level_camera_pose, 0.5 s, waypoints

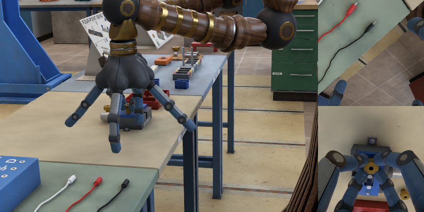R -115 471 1602, 1 100 0, -59 0 81, 21, tips 0 -20 179, 20 -1 178, 0 21 179, -20 0 178. L -85 403 1151, 0 100 0, 24 0 97, 162, tips 0 91 179, 144 0 160, 0 -91 179, -146 0 158. Base. Camera 1352, -1 29 96, 100 4 0
R471618650501600500441500581021t500500500i500500500m500500500r500500500 L479601538500600500524500597162t500500500i500500500m500500500r500500500 B500500500

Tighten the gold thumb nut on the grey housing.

R471618651500600500528500596006t500513493i485500492m500483491r515499492 Li503500497
